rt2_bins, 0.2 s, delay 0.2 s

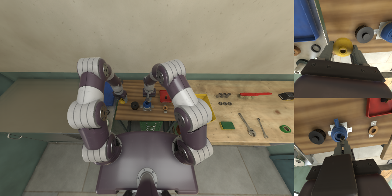R 444 -15 140, -1 -1 -100, 1 -100 1, 11. L 445 208 123, 0 0 -100, -28 -96 0, 58. Base. Head 0 57. Camera 13 2 834, 54 0 -84, 0 -100 0

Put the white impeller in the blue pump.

0 129 128 125 128 128 128 255 128 128 128 128 128 128 128 128 128 128 128 128
